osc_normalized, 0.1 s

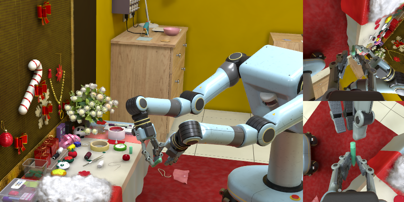R 745 -44 127, -11 44 -89, 99 -3 -13, 14. L 754 19 177, -10 -72 -68, 58 -60 55, 35. Camera 1718 1274 883, -56 -78 -30, -82 57 4

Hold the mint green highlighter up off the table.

[0.000, 0.000, 0.000, 0.000, 0.000, 0.000, 1.00, -0.014, -0.039, -0.034, 0.000, 0.000, 0.000, 0.40]
